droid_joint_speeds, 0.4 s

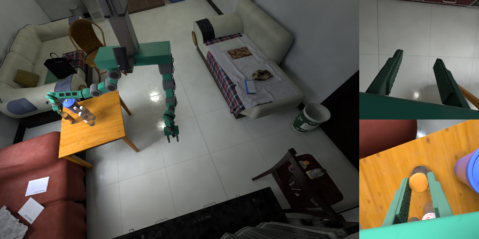R joints 75 34 35 36 150 99 150, 188 -933 742, 10 -38 -92, -97 -26 0, 30. L joints 4 27 16 89 126 140 125, 608 284 826, 39 3 -92, 7 -100 0, 57. Torso joints 77. Base. Camera 1103 441 1990, -51 -8 -86, 1 100 -9

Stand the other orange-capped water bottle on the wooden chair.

[0.00, 0.00, 0.00, 0.00, 0.00, 0.00, 0.00, 1.00, 0.00, 0.00, 0.00, 0.00, 0.00, 0.00, 0.00, 0.45, 0.000, 0.000, 0.000, 0.000]
